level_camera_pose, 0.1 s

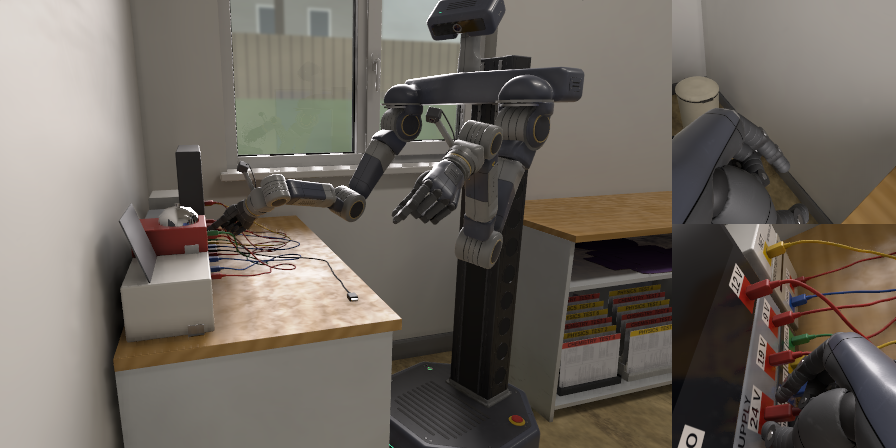R -347 313 1252, -84 52 -18, -8 21 97, 9, tips 15 29 125, 15 64 126, 6 43 74, -10 40 67, -21 39 59. L 115 180 824, -73 68 6, 9 1 100, 18, tips 15 -24 124, 15 -71 125, 6 -43 74, -10 -40 66, -21 -39 60. Base. Camera 1175, 0 23 97, 100 0 0
R413578563416552482492521597009t500500500i500500500m500500500r500500500l500500500 L529545456427568506509501600018t500500500i500500500m500500500r500500500l500500500 B500500500

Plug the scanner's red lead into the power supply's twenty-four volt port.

R413578563416552482492521597024t501488499i500510500m500500499r500500499 L529545456427568506509501600019r500500499
